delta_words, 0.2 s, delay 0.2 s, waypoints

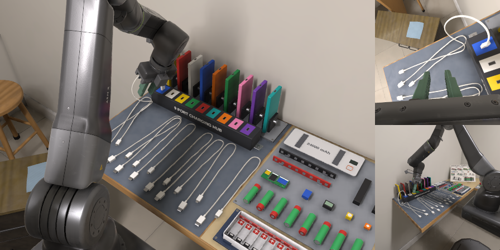R -144 710 940, -42 89 17, 78 25 57, 27. Base. Camera 836, -1 67 74, 100 2 0

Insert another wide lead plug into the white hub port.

R left 72 down 13 near 72 tipnear 48 cw 21 tipright 13 B500500499
